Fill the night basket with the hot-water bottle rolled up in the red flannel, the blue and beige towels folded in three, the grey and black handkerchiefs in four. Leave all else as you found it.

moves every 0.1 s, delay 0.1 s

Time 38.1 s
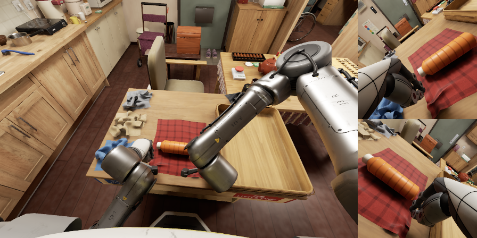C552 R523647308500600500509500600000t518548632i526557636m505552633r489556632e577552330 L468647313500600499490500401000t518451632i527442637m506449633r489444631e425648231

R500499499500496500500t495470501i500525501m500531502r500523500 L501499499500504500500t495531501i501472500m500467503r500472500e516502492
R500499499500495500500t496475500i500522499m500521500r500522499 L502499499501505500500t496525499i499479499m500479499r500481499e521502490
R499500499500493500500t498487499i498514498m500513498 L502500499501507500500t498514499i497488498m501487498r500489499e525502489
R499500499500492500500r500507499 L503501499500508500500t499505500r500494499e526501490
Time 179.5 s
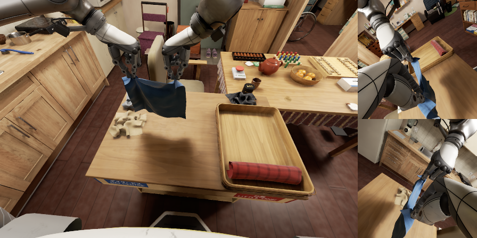C552 R497573353499600500401499515000t518547634i517562636m507548567r489546560e546468291 L459573356500600500400500497000t517460635i518445635m507452568r489453560e369531300

Rt505537480 Lt505462480
Rt505537480 Lt505462480
Rt505537480 Lt505462480
Rt505537480 Lt505462480
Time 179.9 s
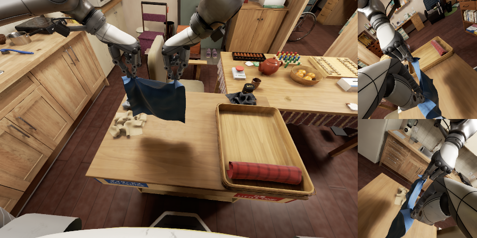C552 R497573353499600500401499515000t518547634i517562636m507548567r489546560e546468291 L459573356500600500400500497000t517460635i518445635m507452568r489453560e369531300

Rt505537480 L501499498t505462480
Rt505537480 Lt505462480
Rt505537480 Lt505462480
Rt505537480 Lt505462480
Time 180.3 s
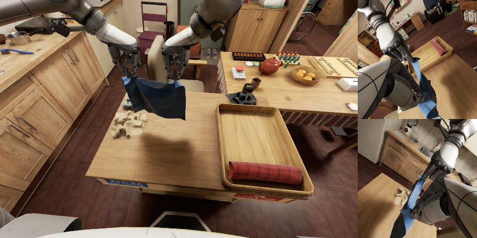C552 R497573353499600500401499515000t518547634i517562636m507548567r489546560e546468291 L459573355500600500400500497000t517460635i518445635m507452568r489453560e369531300

Rt505537480 Lt505462480
Rt505537480 Lt505462480
Rt505537480 Lt505462480
Rt505537480 Lt505462480
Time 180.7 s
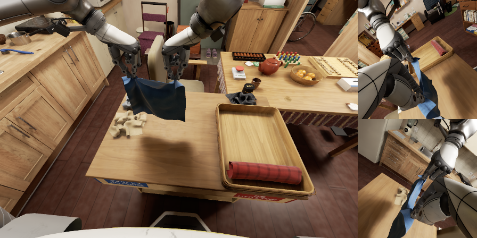C552 R497573353499600500401499515000t518547634i517562636m507548567r489546560e546468291 L459573355500600500400500497000t517460635i518445635m507452568r489453560e369531300

Rt505537480 Lt505462480
Rt505537480 Lt505462480
Rt505537480 Lt505462480
Rt505537480 Lt505462480
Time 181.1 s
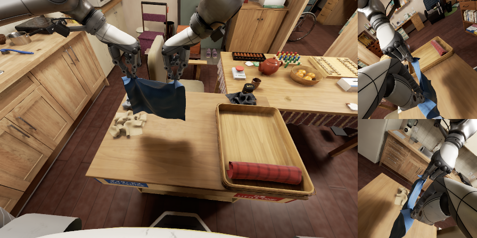C552 R497573353499600500401499515000t518547634i517562636m507548567r489546560e546468291 L459573355500600500400500497000t517460635i518445635m507452568r489453560e369531300

Rt505537480 Lt505462480
R503499501t505537480 L503499501t505462480
R506499504t505537480 L506499504t505462480
R510500509t505537480 L509500508500500501500t505462480
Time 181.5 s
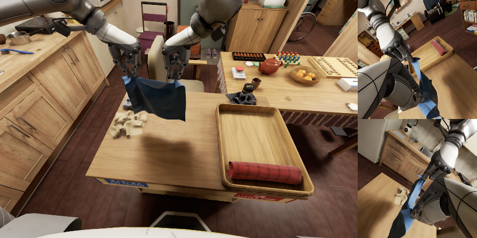C552 R498573354499600500401499515000t518547634i517562636m507548567r489546560e547469292 L460573357500600500400500497000t517460635i518445635m507452568r489453560e370531302

R513501512t505537480 L512500512t505462480
R515501515t505537480 L514501515t505462480
R517502517501499499500t505537480 L515502517t505462480
R518503519t505537480 L516503519t505462480
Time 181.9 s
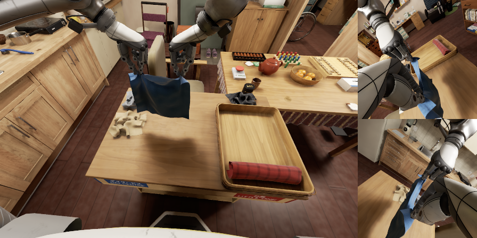C552 R503574361500600500401500514000t518547634i517562636m507548567r489546560e549472296 L465574363500600499400500497000t517460635i518445635m507452568r489453560e375533308

R517504520t505537480 L516503520t505462480
R517505521t505537480 L516504520t505462480
R516505521t505537480 L515506520t505462480e520504517
R515506521t505537480 L514507521t505462480
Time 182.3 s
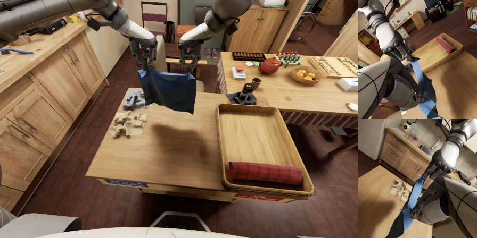C552 R510576371500600500401500514000t518547634i517562636m507548567r489546560e552477302 L471576373500600499400500497000t517460635i518445635m507452568r489453560e383535316

R515507521t505537480 L513506521t505462480
R513507521t505537480 L512506521t505462480
R512508522t505537480 L511507522t505462480
R511508522t505537480 L510508522t505462480
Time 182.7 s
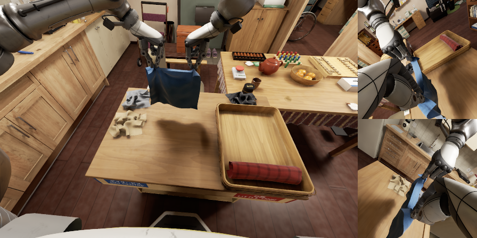C552 R515579381500600500401500514000t518547634i517562636m507548567r489546560e554485309 L476580383500600499400500497000t517460635i518445635m507452568r489453560e392538322

R510509522t505537480 L510509522t505462480
R509510522t505537480 L509510522t505462480
R509511522t505537480 L508511522t505462480e524505512
R509513520t505537480 L507513520t505462480e523506511
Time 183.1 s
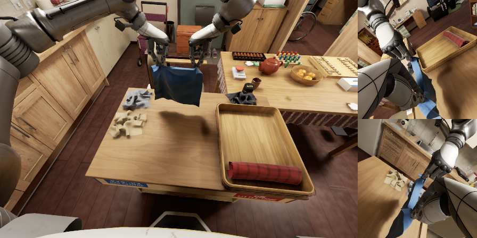C552 R519584391500600500401500514000t518547634i517562636m507548567r489546560e555495315 L480585393500600499400500497000t517460635i518445635m507452568r489453560e401541327

R508516518t505537480 L507515518t505462480
R505519512t505537480 L505519512t505462480
R503523504t505537480 L503523504t505462480
R501524495t505537480 L501524495t505462480
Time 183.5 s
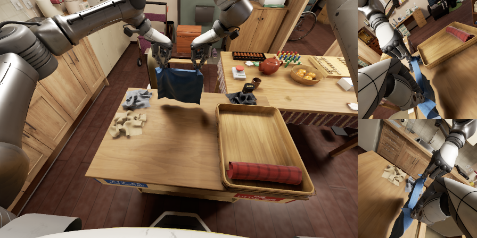C552 R521593397500600500401500514000t518547634i517562636m507548567r489546560e555504320 L482593399500600499400500497000t517460635i518445635m507452568r489453560e406546330

R500523488t505537480 L499523488t505462480
R500523485t505537480 L498522485t505462480
R500522484t505537480 L499523484t505462480
R500522484t505537480 L500522484t505462480e492509496
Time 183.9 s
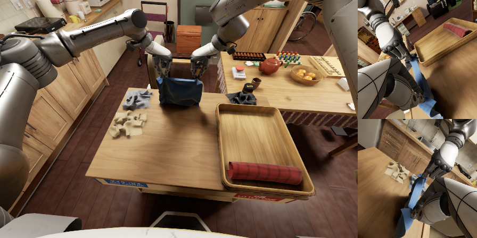C552 R521604392500600501401500514000t518547634i517562636m507548567r489546560e557505321 L481604394500600500400500497000t517460635i518445635m507452568r489453560e402551328

R500522484t505537480 L500521484t505462480
R500521482t505537480 L500520482t505462480
R500519481t505537480 L499520481t505462480
R499519480t505537480 L499520480t505462480
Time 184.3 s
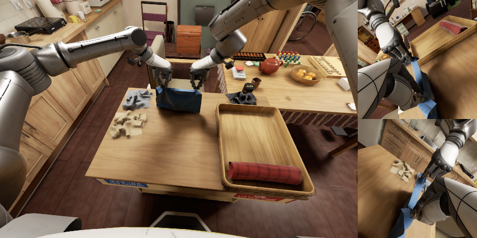C552 R520613385500600501401500514000t518547634i517562636m507548567r489546560e558506321 L481613387500600500400500497000t517460635i518445635m507452568r489453560e396555325

R499519480t505537480 L499520480t505462480
R500519479t505537480 L499518480t505462480
R500518479t505537480 L499518479t505462480
R500518478t505537480 L500518478t505462480
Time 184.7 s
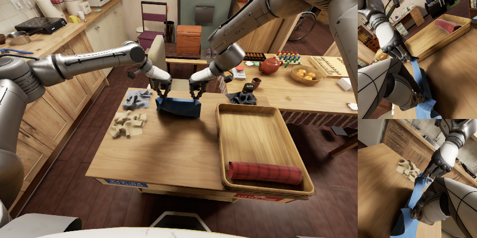C552 R520622377500600501401500514000t518547634i517562636m507548567r489546560e561507322 L480622379500600500400500497000t517460635i518445635m507452568r489453560e391559322

R500518478t505537480 L499518479t505462480
R500517479t505537480 L499517479t505462480e494507495
R499517479t505537480 L499517478t505462480e494506495
R499517478t505537480 L499516478t505462480e493507494
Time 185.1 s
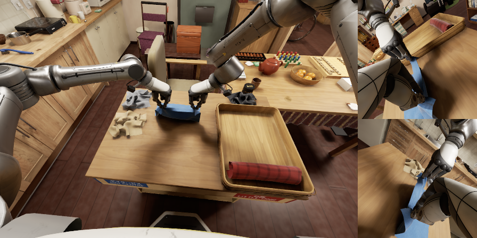C552 R519630368500600501401500514000t518547634i517562636m507548567r489546560e564509323 L480630370500600500400500497000t517460635i518445635m507452568r489453560e387562319

R500517477t505537480 L499517478t505462480
R500516478t505537480 L499516478t505462480
R500516477t505537480 L499516477t505462480
R500515477t505537480 L499516477t505462480
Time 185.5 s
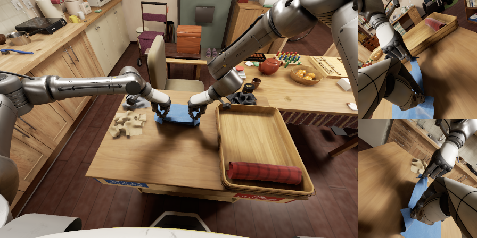C552 R519638359500600501401500514000t518547634i517562636m507548567r489546560e568513324 L479638361500600500400500497000t517460635i518445635m507452568r489453560e383565315

R499515477t505537480 L499515476t505462480
R499514476t505537480 L499514476t505462480
R500513475t505537480 L499514475t505462480
R500513474t505537480 L499513475t505462480
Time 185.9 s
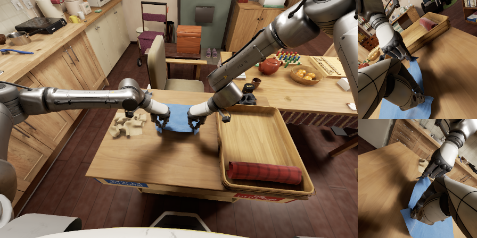C552 R519645349500600501401500514000t518547634i517562636m507548567r489546560e573517325 L479645350500600500400500497000t517460635i518445635m507452568r489453560e380570311

R499512475t505537480 L499511475t505462480
R499511474t505537480 L499511474t505462480
R499510474t505537480 L499510473t505462480e494508492
R499509474t505537480 L499510473t505462480
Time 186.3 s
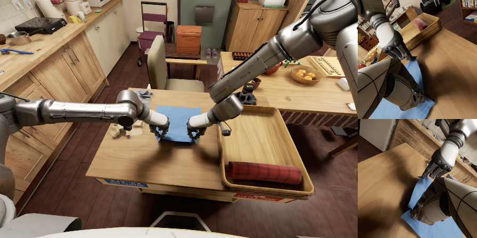C552 R518650338500600501401500514000t518547634i517562636m507548567r489546560e579522325 L478650340500600500400500497000t517460635i518445635m507452568r489453560e376574307

R500509473t505537480 L499509473t505462480
R500508474t505537480 L499508474t505462480
R499508475t505537480 L498507475t505462480
R499506477t505537480 L499506477t505462480
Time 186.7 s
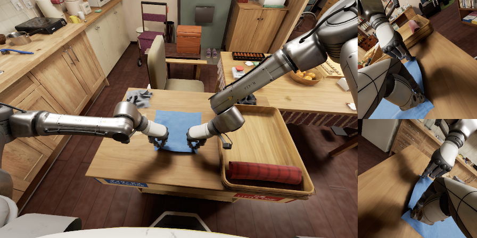C552 R517653327500600501401500514000t518547634i517562636m507548567r489546560e586529325 L477653329500600500400500497000t517460635i518445635m507452568r489453560e373579302

R500505480t505537480 L499505480t505462480
R500503485t505537480 L499503485t505462480
R500502489t505537480e507510499 L500502488t505462480
R500501492t505537480e506508499 L500501493t505462480
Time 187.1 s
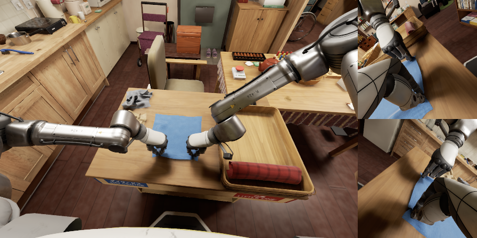C552 R517655321500600501401500514000t518547634i517562636m507548567r489546560e591535324 L477655322500600500400500497000t517460635i518445635m507452568r489453560e371582298

Rt505537480 Lt505462480
Rt505537480 Lt505462480
Rt505537480 L501499499t505462480
Rt505537480 Lt505462480
R500498499499500500500t505537480 L501498499499500500500t505462480
